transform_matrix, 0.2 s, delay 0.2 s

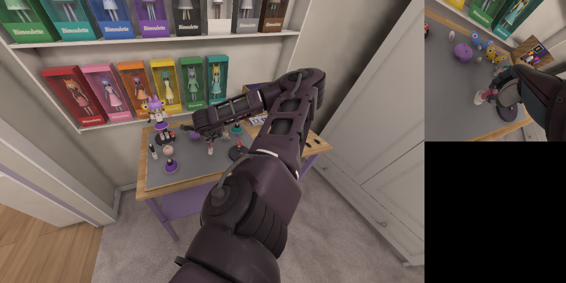R 260 -495 920, 0 0 -100, 8 -100 0, 12, tips 13 27 104, 20 52 105, 5 51 105, -9 36 47, -18 35 43. Base. Head -68 43. Camera 81 -80 1349, 28 -67 -69, -93 -38 0
matrix: 0.997 0.080 -0.005 0.260 0.080 -0.997 0.000 -0.495 -0.005 0.000 -1.000 0.920; gripper: 0.012; thumb: 0.013 0.027 0.104; index: 0.020 0.052 0.105; middle: 0.005 0.051 0.105; ring: -0.009 0.036 0.047; little: -0.018 0.035 0.043
base: 0.000 0.000 0.000
head: -1.184 0.756

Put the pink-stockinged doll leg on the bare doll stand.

matrix: 0.894 -0.448 -0.007 0.198 -0.448 -0.894 0.004 -0.512 -0.008 0.000 -1.000 0.926; gripper: 0.000; thumb: 0.014 0.038 0.101; index: 0.019 0.047 0.104; middle: 0.005 0.046 0.103; little: -0.018 0.034 0.043
